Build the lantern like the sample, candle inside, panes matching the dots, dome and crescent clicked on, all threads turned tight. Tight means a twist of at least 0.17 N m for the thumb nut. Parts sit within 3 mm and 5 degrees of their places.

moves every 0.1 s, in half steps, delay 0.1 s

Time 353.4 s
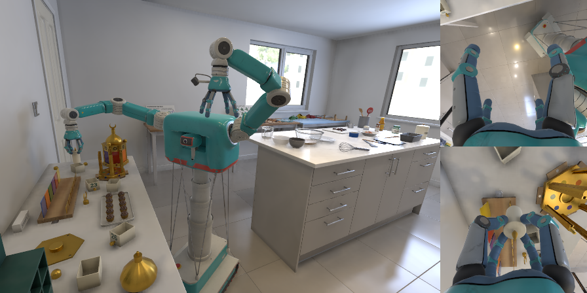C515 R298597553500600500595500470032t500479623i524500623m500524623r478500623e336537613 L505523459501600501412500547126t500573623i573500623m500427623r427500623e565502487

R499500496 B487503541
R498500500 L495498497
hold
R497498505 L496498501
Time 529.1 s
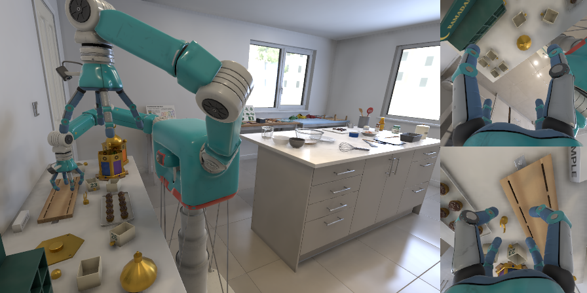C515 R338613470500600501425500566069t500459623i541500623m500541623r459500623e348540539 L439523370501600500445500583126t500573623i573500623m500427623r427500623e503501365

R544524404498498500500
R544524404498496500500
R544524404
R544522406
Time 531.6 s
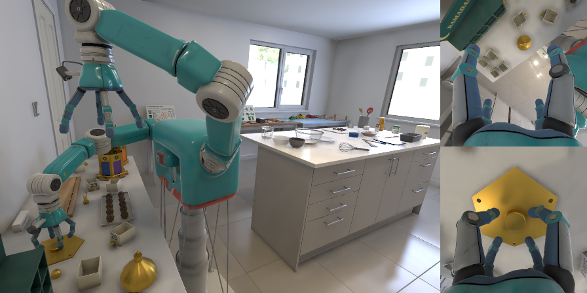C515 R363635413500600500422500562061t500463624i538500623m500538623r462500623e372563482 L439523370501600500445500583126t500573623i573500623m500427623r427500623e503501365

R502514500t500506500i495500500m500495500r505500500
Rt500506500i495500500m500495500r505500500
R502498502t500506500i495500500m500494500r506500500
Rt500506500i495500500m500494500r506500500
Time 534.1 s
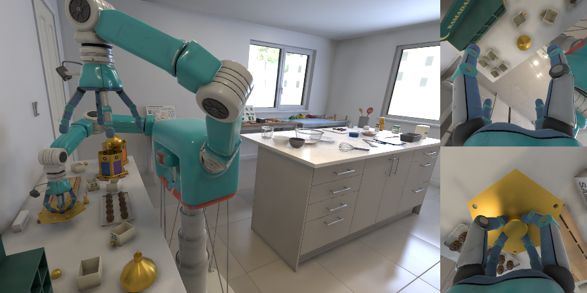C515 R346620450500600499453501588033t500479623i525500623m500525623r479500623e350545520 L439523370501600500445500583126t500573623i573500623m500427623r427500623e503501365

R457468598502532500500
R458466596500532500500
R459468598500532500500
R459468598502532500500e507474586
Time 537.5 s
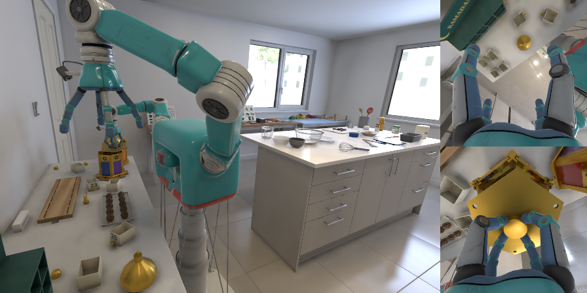C515 R340594577500600500574500567033t500479623i525500623m500525623r479500623e404534612 L439523370501600500445500583126t500573623i573500623m500427623r427500623e503501365

Ri468502481m503467481r529502483
Rt501522489i468502481m503467481r529502483
R498498500t501522489i467502481m503467481r529502483
R494498501t501522489i467502481m503467481r529502483
R490498502i467502480m503467480r529502482
R490498500i467502480m503467480r529502482
R490498500500500502500i467502480m503467480r529502482
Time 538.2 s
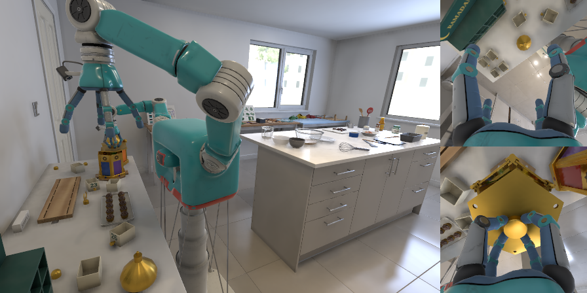C515 R338594577500600500574500567033t500479623i525500623m500525623r479500623e402534611 L439523370501600500445500583126t500573623i573500623m500427623r427500623e503501365

R490498500i467502480m504467481r529502482
R490498500i467502480m504467481r529502482
R492498499i467502480m504467481r529502482
R492498499i467502480m504467481r528502482
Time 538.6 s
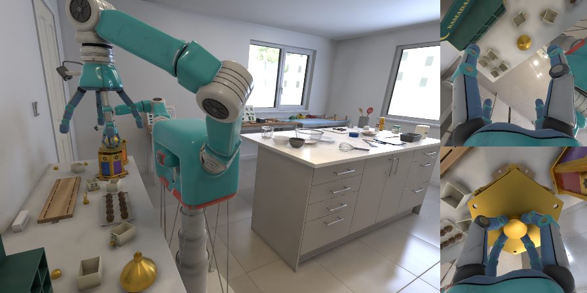C515 R336595577500600500574500567033t500478623i525500623m500525623r479500623e400534610 L439523370501600500445500583126t500573623i573500623m500427623r427500623e503501365

R490498500i467502480m504467481r528502482
R490498500500498502500t501522489i467502480m504467481r528502483
R492498499t501522489i467502480m504467481r528502483
R494500499t501522489i467502480m504467481r528502483
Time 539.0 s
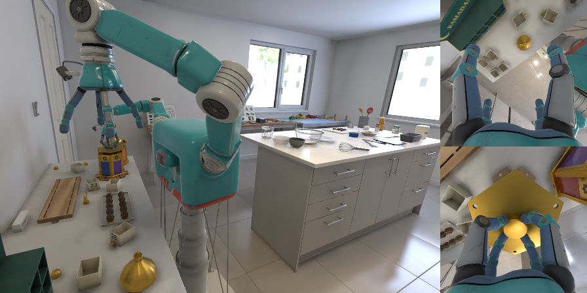C515 R333595577499600500574501568033t500478623i525500623m500525623r478500623e398533610 L439523370501600500445500583126t500573623i573500623m500427623r427500623e503501365

R496502501t501522489i467502480m504467481r528502483
R498504500t501522489i467502480m504467481r528502483
R500504500t501522489i467502480m504467481r528502483
R502504500t501522489i467502480m504467481r528502483
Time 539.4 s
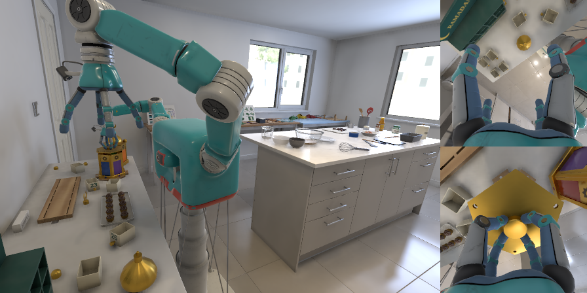C515 R332597577499600500574501568033t500478623i525500623m500525623r478500623e397533609 L439523370501600500445500583126t500573623i573500623m500427623r427500623e503501365

R502506500t501522489i467502480m504467481r528502483
R500506502t501522489i467502480m504467481r528502483
R500506502t501522489i467502480m504467481r528502483
R502504500t501522489i467502480m504467481r528502483
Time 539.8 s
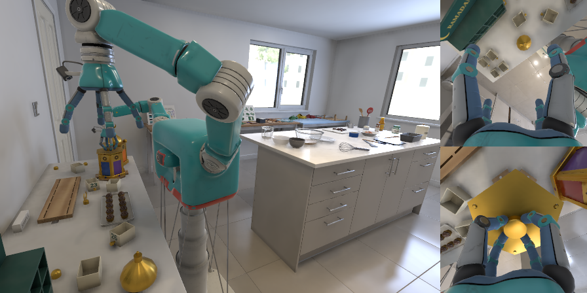C515 R332599577499600500574501568033t500478623i525500623m500525623r478500623e397533609 L439523370501600500445500583126t500573623i573500623m500427623r427500623e503501365

R502504500t501522489i467502480m504467481r528502483
R500504500t501522489i467502480m504467481r528502483
R500504500t501522489i467502480m504467481r528502483
Rt501522489i467502480m504467481r528502483
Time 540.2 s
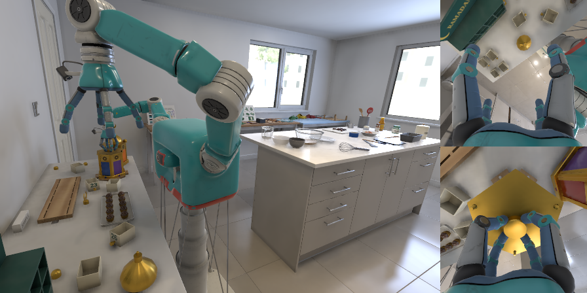C515 R332600577499600500574501568033t500479623i525500623m500525623r479500623e397533609 L439523370501600500445500583126t500573623i573500623m500427623r427500623e503501365

R502496500t501521489i467502480m504467481r528502483
Rt501521489i467502480m504467481r528502483
Rt501522489i467502480m504467481r528502483
Rt501522489i467502480m504467481r528502483
Rt501521489i467502480m504467481r528502483
Rt501521489i467502480m504467481r528502484
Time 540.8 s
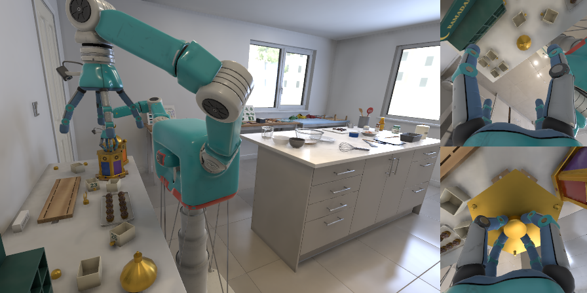C515 R332600577499600500574501568034t500478623i525500623m500525623r478500623e397533609 L439523370501600500445500583126t500573623i573500623m500427623r427500623e503501365

R500498502t501515494i477501489m502477490r519502491
Rt500504499i494500498m501494498r505500498
R502496502t500499500i501500500m500501500r499500500
Rt500498500i502500500m500502500r498500500
R500492500t500497500i503500500m500503500r497500500
R500484500t500494500i504500500m500504500r495500500
R501472496t500490500i509500500m500508500r491500500
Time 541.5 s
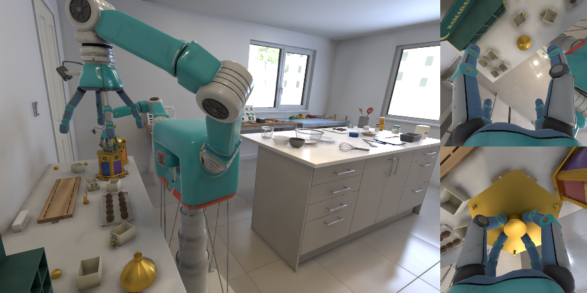C515 R332600577499600500574501568039t500475624i528500623m500528624r476500623e397533609 L439523370501600500445500583126t500573623i573500623m500427623r427500623e503501365

R504458489i505500500m500506500
R506446477m500503500
R511442456r497500500
R516448437
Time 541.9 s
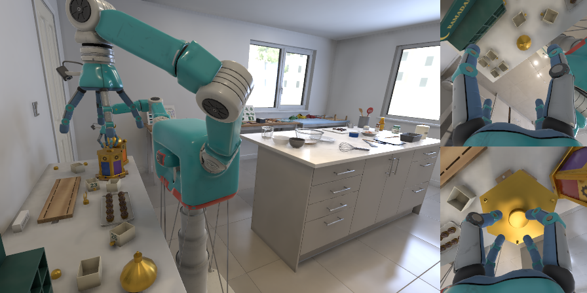C515 R333590573499600500574501568055t500466624i534500623m500534624r467500623e397533609 L439523370501600500445500583126t500573623i573500623m500427623r427500623e503501365

R520460422
R522472420
R519482430
R514486445
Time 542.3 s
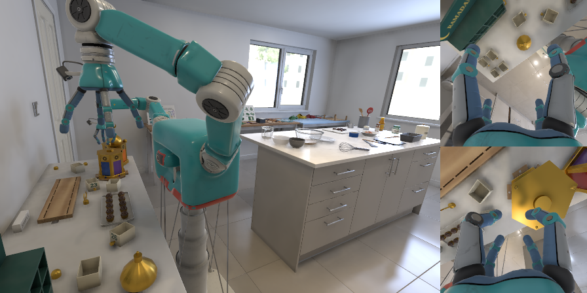C515 R338582556499600500574501568055t500466624i534500623m500534624r466500623e391531605 L439523370501600500445500583126t500573623i573500623m500427623r427500623e503501365

R510488462
R506492477
R504496489
R502498498
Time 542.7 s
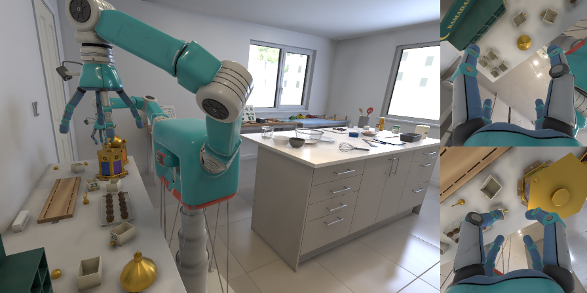C515 R340580549499600500574501568055t500466624i534500623m500534624r466500623e388531604 L439523370501600500445500583126t500573623i573500623m500427623r427500623e503501365

hold
hold
hold
B499500504
B498500511
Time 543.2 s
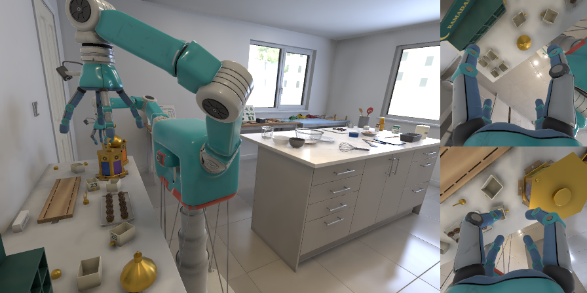C515 R340580548499600500574501568055t500466624i534500623m500534624r466500623e388531604 L439523370501600500445500583126t500573623i573500623m500427623r427500623e503501365

B497500519
B496500526
R502496500 L504496501 B495501532
B494502539
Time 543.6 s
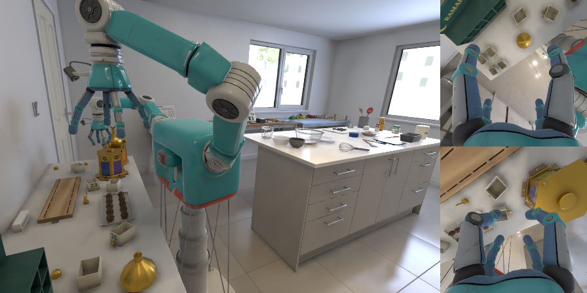C515 R338580542499600500570501572055t500466624i534500623m500534624r466500623e381531599 L447523370501600500440500580126t500573623i573500623m500427623r427500623e512501369

R500498498 B494503545
L502498500 B493504552
B491505558
R500498500 B490506565
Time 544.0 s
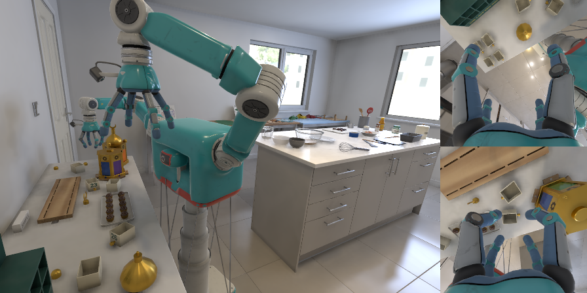C515 R333580527499600500560501580055t500466624i534500623m500534624r466500623e369531589 L463523370501600501431500572126t500573623i573500623m500427623r427500623e530502378

B490507573
R500498498 L502500498 B490508580
R500498498 B489509586
B489510591
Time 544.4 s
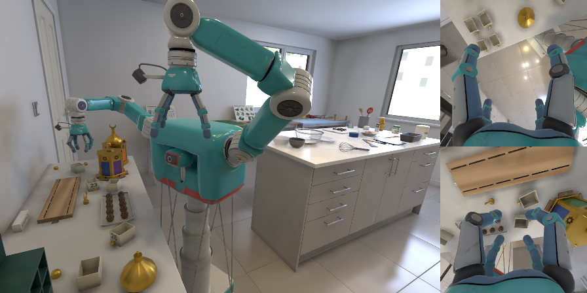C515 R331580506499600500545501589055t500466624i534500623m500534624r466500623e355531572 L487523374501600501419500559126t500573623i573500623m500427623r427500623e551502394

B489512598
L502498500 B490513603
R502498498 B490514606
B489515605
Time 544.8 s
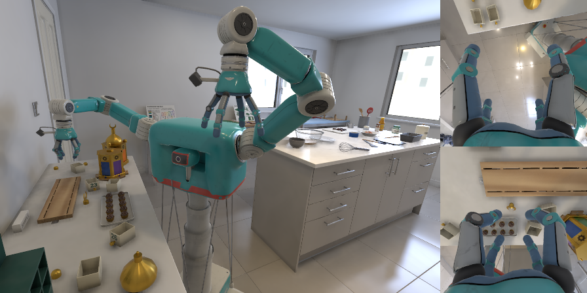C515 R334580478499600499524501597055t500466624i534500623m500534624r466500623e341531547 L516523384501600501408500539126t500573623i573500623m500427623r427500623e574502419

B489517605
B489519608
L502498498500498500500 B488521608
B488522606
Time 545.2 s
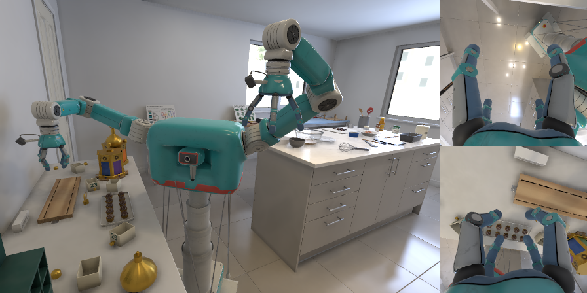C515 R343580448499600499500501600055t500466624i534500623m500534624r466500623e334531517 L542523401500600501401500516126t500573623i573500623m500427623r427500623e590502449

B488524607
B488526603
B487527601
R500498500 B488529600
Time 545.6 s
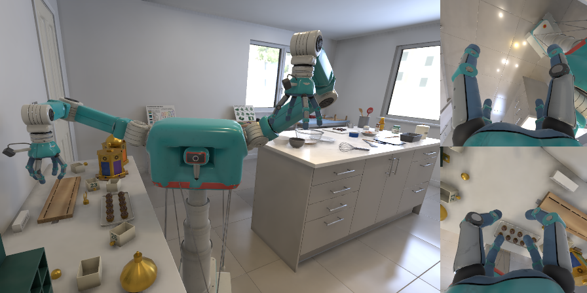C515 R359580422500600499477501597055t500466624i534500623m500534624r466500623e333531487 L563523423500600501400500491126t500573623i573500623m500427623r427500623e599502480

B488531596
B488533586
B488534581
R496498503 B489536579
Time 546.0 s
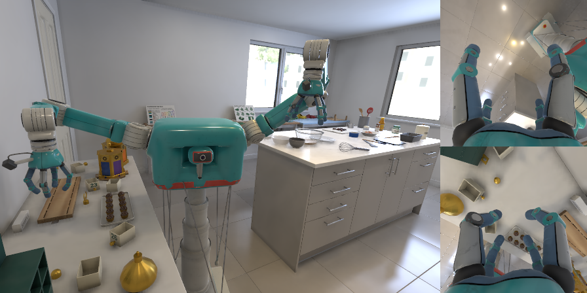C515 R378580402500600499457501590055t500466624i534500623m500534624r466500623e339531460 L577523445500600501404500471126t500573623i573500623m500427623r427500623e600502509

B490537570
B490539561
B491540551
L496496499500502500500 B491542544
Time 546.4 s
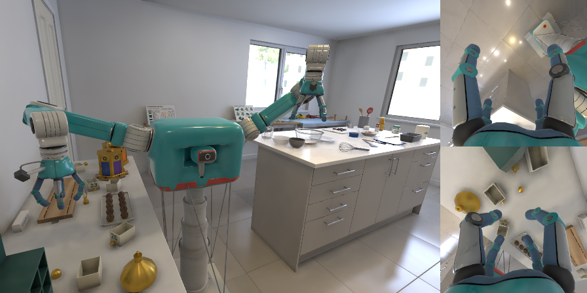C515 R395580389500600499443501582055t500466624i534500623m500534624r466500623e347531441 L585523464500600501410500456126t500573623i573500623m500427623r427500623e598502528

R500498502 B492543537
B493543536
B495544530
R498498500
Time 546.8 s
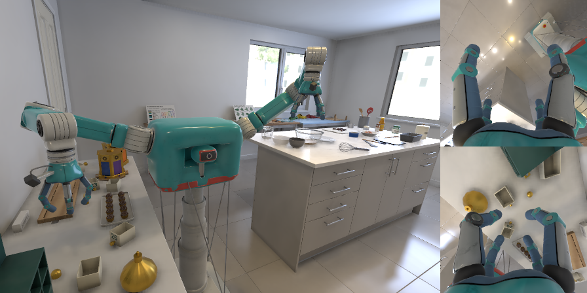C515 R402580385500600499438501578055t500466624i534500623m500534624r466500623e350531436 L587523472500600501413500451126t500573623i573500623m500427623r427500623e595502536

L500498500
hold
hold
hold
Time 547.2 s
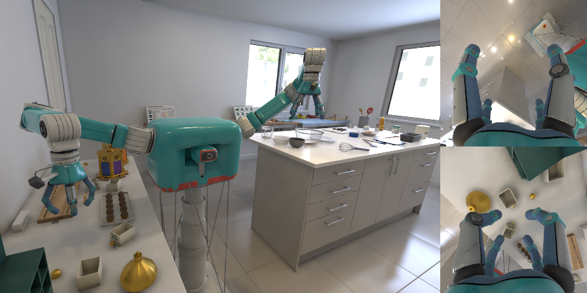C515 R404580384500600499436501577055t500466624i534500623m500534624r466500623e351531434 L587523475500600501414500449126t500573623i573500623m500427623r427500623e595502539

hold
hold
hold
R497496505
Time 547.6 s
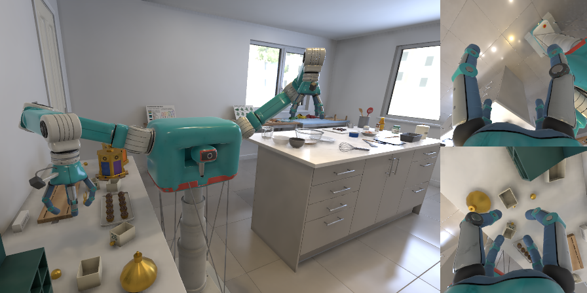C515 R405580383500600499435501576055t500466624i534500623m500534624r466500623e351531433 L588523475500600501415500448126t500573623i573500623m500427623r427500623e594502540

hold
B500500500
R500488500
R501476504
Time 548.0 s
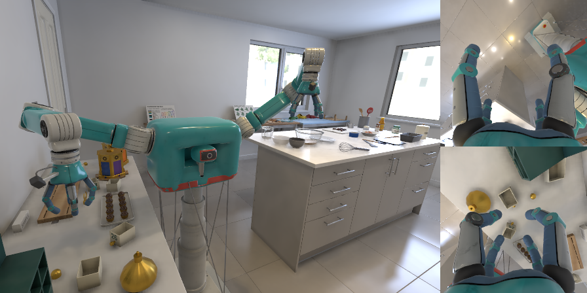C515 R407580383500600499434501575055t500466624i534500623m500534624r466500623e352531432 L588523478500600501416500446126t500573623i573500623m500427623r427500623e593502542

R492470503500502500500 L497498494500502500500
R490470504 L496498490
R495478505 L496496501
R503488504 L497496509
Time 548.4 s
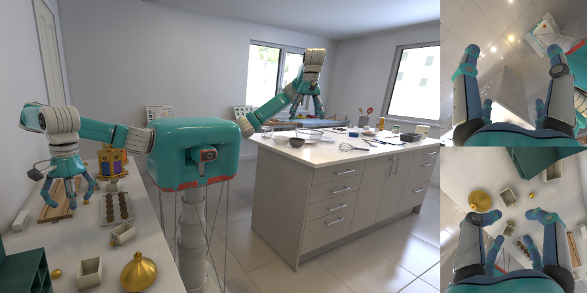C515 R404574384500600499436501577055t500466624i534500623m500534624r466500623e351530434 L587523475500600501414500448126t500573623i573500623m500427623r427500623e594501539

R506496499 L501498508
R505498495
R504498497500498500500 L501498504500498500500
hold
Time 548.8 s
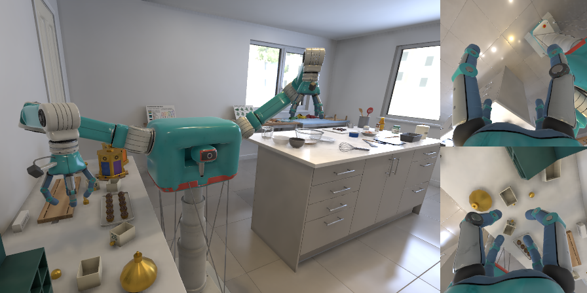C515 R405574384500600499436501576055t500466624i534500623m500534624r466500623e352530433 L587523475499600501414500448126t500573623i573500623m500427623r427500623e594502540

hold
hold
B497500499
B492500497
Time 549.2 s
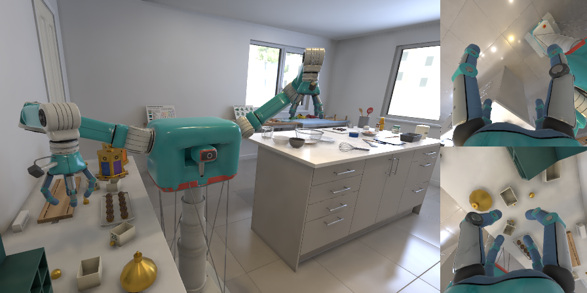C515 R405574384500600499435501576055t500466624i534500623m500534624r466500623e351530434 L587523476499600501415500448126t500573623i573500623m500427623r427500623e594502540

B486500496
B480499494
B473499492
B467499488
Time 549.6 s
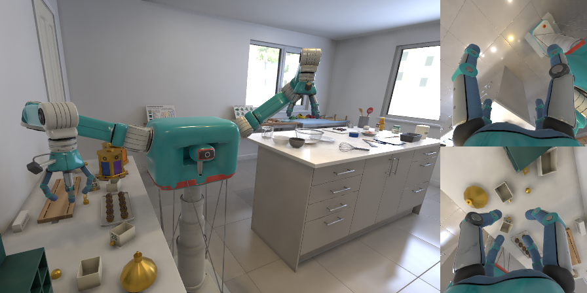C515 R398574392500600499437501578055t500466624i534500623m500534624r466500623e345530445 L583523480499600501413500450126t500573623i573500623m500427623r427500623e591502545

B461498485
B456498481
R497498505 B451499474
B446498471
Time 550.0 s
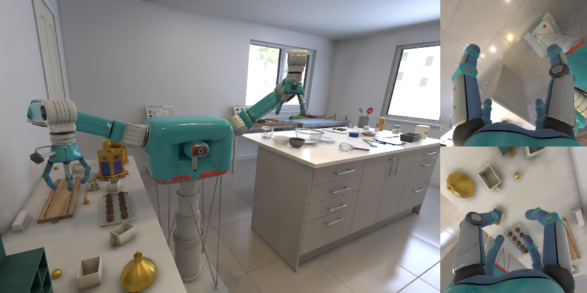C515 R385574411500600499440501580055t500466624i534500623m500534624r466500623e333530467 L573523491499600501412500453126t500573623i573500623m500427623r427500623e583502556

L498496502 B442498470
L498496502 B439498464
B435499460
B432499456
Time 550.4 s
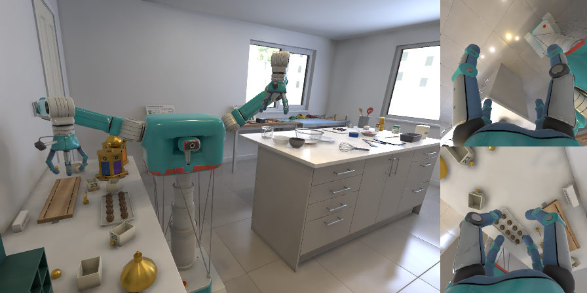C515 R367574439500600499444501583055t500466624i534500623m500534624r466500623e318530499 L559523508500600501409500458126t500573623i573500623m500427623r427500623e572502573

B431500453
R498496502 B430500450
R498498500500502500500 B428501450
B428501450
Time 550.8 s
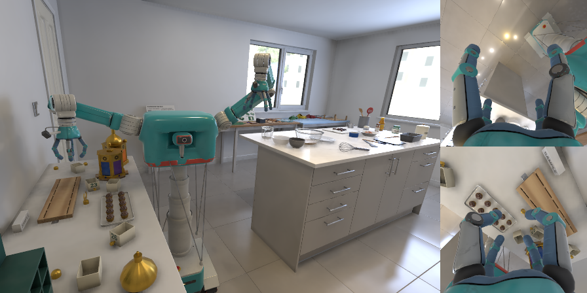C515 R345574475500600499452501588055t500466624i534500623m500534624r466500623e302530540 L543523528500600501406500466126t500573623i573500623m500427623r427500623e562502591

B429501451
B430501451
B431502451
B433502453
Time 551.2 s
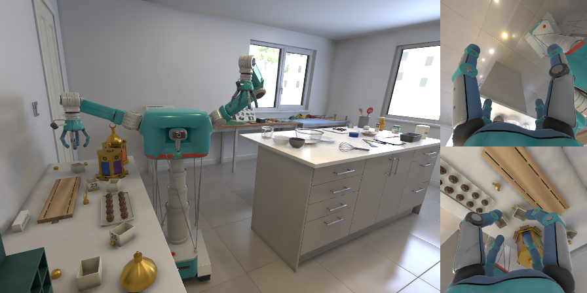C515 R327574515500600499461501592055t500466624i534500623m500534624r466500623e289530583 L528523548500600501403500475126t500573623i573500623m500427623r427500623e553502609

B437502456
B440502457
B444502458
B448502461
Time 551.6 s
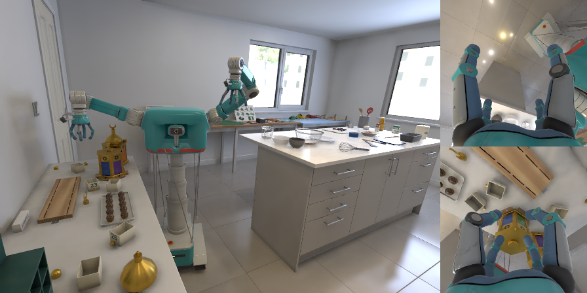C515 R313574551500600499469501595055t500466624i534500623m500534624r466500623e282530620 L517523567500600501401500484126t500573623i573500623m500427623r427500623e547502626

B453502463
R502498498 B458501466
B463501470
B469501471
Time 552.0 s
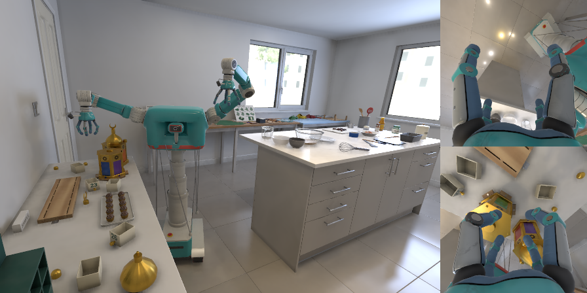C515 R305574577500600499475501597055t500466624i534500623m500534624r466500623e278530647 L510523582500600501401500489126t500573623i573500623m500427623r427500623e543502638

B476501473
L500498500 B482501477
B488500483
R501498496 L502498500
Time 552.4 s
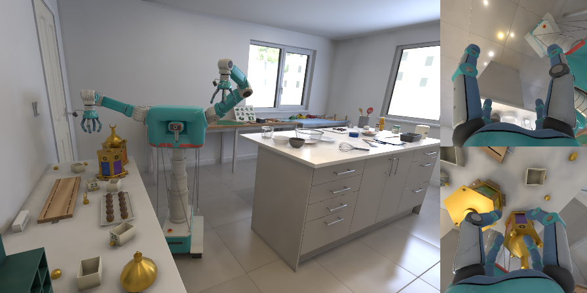C515 R301574592500600499479501598055t500466624i534500623m500534624r466500623e277530661 L505523588500600501400500494126t500573623i573500623m500427623r427500623e541502641

L502498502
hold
hold
hold
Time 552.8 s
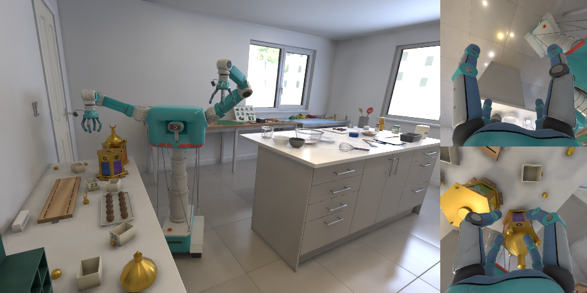C515 R300574594499600499480501598055t500466624i534500623m500534624r466500623e277530663 L504523587500600501400500495126t500573623i573500623m500427623r427500623e541502640

hold
hold
R491506507 B500500500
R480516515
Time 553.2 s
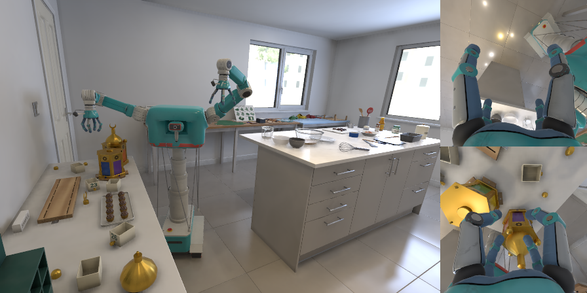C515 R300574594499600499480501598055t500466624i534500623m500534624r466500623e277530663 L504523587500600501400500495126t500573623i573500623m500427623r427500623e541502640

R465530524
R452544532
R439554540
R430562545
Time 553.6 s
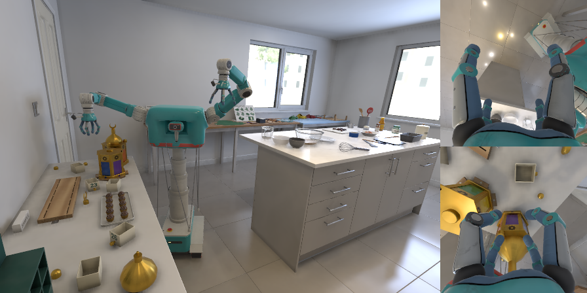C515 R291582600500600499480501598055t500466624i534500623m500534624r466500623e278531673 L504523587500600501400500495126t500573623i573500623m500427623r427500623e541502640

R430568547
R432570545502500500500
R437576540e504506524
R447584535e500508512
